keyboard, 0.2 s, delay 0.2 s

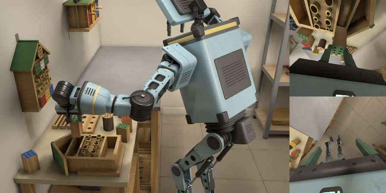R 188 490 1870, 0 100 0, 73 0 68, 110. L -321 690 1160, 2 87 50, -100 0 5, 38. Base. Camera 1665, -1 45 89, 100 1 0

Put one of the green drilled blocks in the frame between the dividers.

L> f1 x10
